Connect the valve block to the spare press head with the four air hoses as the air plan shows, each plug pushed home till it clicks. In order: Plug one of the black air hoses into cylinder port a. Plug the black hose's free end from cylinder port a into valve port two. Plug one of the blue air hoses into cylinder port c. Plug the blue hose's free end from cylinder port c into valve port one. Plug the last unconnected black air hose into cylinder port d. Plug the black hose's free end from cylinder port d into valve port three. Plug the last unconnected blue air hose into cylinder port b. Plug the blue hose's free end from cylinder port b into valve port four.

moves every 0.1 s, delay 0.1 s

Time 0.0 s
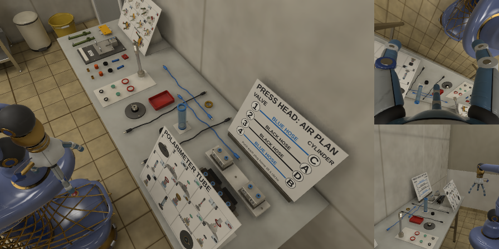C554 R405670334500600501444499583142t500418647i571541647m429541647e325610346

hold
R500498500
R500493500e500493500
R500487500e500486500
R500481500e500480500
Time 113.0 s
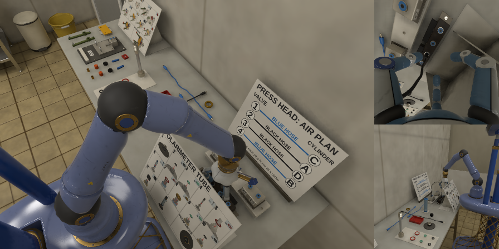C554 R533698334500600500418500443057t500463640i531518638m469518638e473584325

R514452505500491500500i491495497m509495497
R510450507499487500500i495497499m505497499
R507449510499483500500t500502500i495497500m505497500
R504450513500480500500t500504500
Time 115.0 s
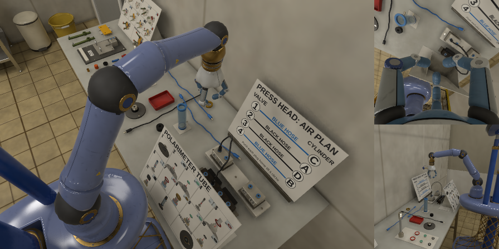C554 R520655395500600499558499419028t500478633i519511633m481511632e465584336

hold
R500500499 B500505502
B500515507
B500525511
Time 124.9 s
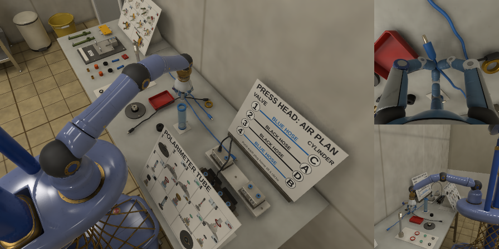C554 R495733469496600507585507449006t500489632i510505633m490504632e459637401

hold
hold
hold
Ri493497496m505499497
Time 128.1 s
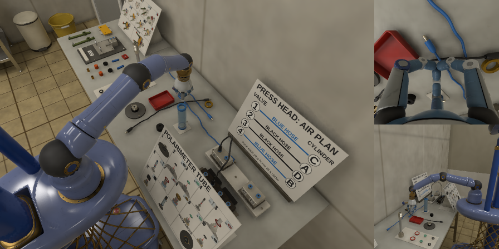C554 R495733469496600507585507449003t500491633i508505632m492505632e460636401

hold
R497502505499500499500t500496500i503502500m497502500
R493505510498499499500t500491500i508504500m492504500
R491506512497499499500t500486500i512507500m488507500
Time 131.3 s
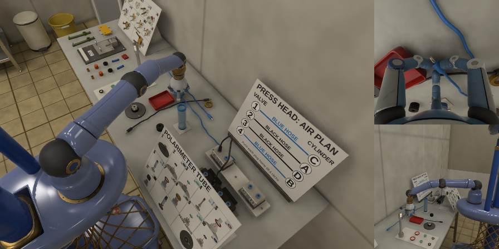C554 R490740476499600501587501450017t500483631i514508632m486507631e454651407

B505531500
B506536500
B506534500
Rt500502499m504500498 B504524500
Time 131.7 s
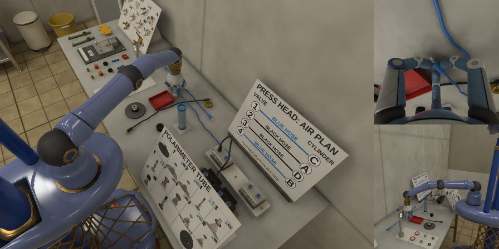C554 R484740486499600501587501450017t500483631i514508632m486507631e448651417

B502512500
hold
R501499499
hold
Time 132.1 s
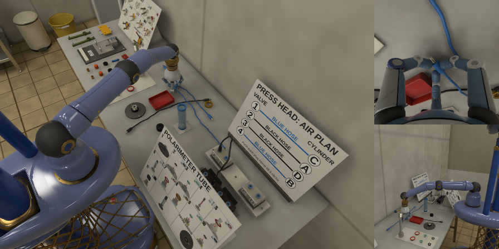C554 R481740492499600501587501450017t500483631i514508632m486507631e445651423

hold
Ri495496498m504501498
hold
hold
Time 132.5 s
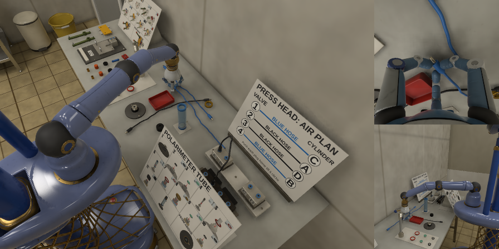C554 R481740492499600501587501450017t500483631i514508632m486507631e445651423

Ri495496497
R500501500
R500505500
R500507500t500501500
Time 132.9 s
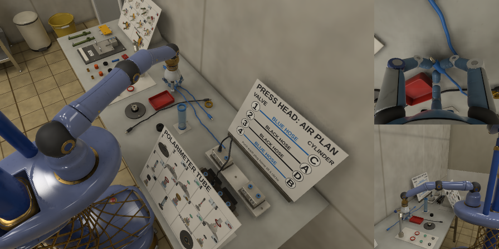C554 R481740492499600501587501450017t500483631i514508633m486508631e445651423

R500506500
Ri497498498m502500499
R500501500t500500499i499500500m501500500
Rt500499499i501501500m499501500
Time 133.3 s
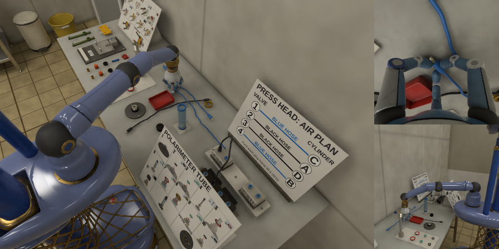C554 R481742492499600501587501450017t500482632i514508633m486507631e445654423

Rt500498500i501501500m498501500
Rt500498500i502501500m498502500
Rt500497500i503501500m497502500
Rt500495501i506503500m495503501
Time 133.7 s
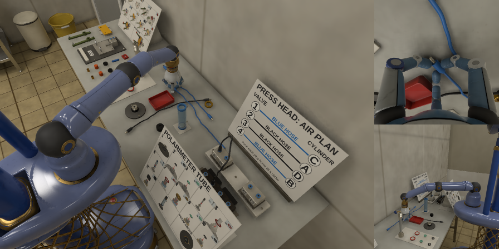C554 R481742492499600501587501450021t500481631i516509633m485508631e445654423

Rt500495501m495503501
hold
hold
hold
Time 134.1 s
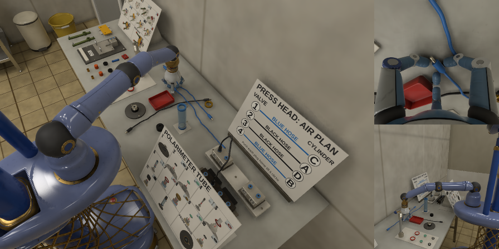C554 R481742492499600501587501450032t500475632i521512633m480512632e445654423

Rm499501500
R500499499
R500497499
R500492500
R501486499
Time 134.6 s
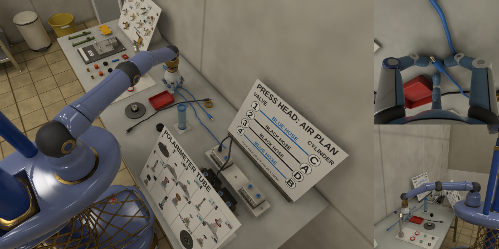C554 R481742492499600501587501450034t500475632i522512633m479512632e445653423

R503484496501502501500t500501500i499500499
R506488490503505502500t500503499i495498498m504498499
R508493485504507503500t500502500i498499500m501499500
R510496481505507504500t500502499i497499499m502498499
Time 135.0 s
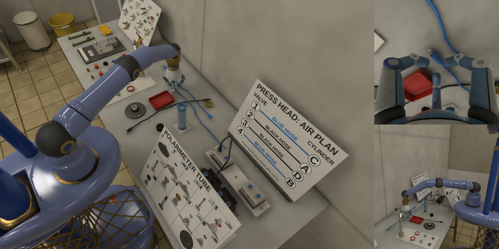C554 R483736489498600504584504446030t500477632i520511632m480512632e447645422

R508497484504506503500t500505498i494496497m506496497
R504498491t500499500i499499500m501500500
Rt500502500i496498499m504498499
Rt500498502i503502502m498502502
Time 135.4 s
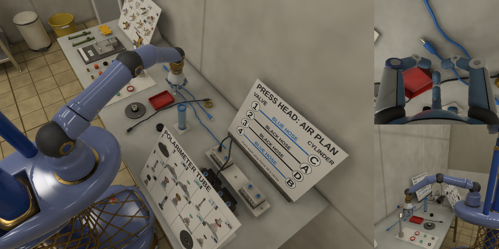C554 R486735484495599509580509441023t500479631i516509631m483510631e451636417

hold
hold
R502507500500495500500i502501501
R503513501500489500500
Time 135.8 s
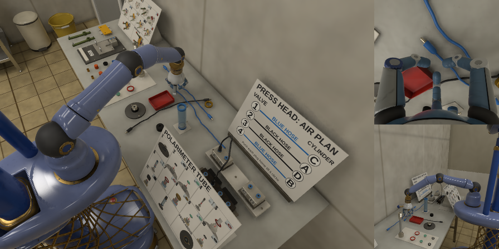C554 R486736484495599509580509441027t500478633i518511632m482511632e451636417

R503514501500490499500
R501511501500494499500
R500509500500497500500
R500507500
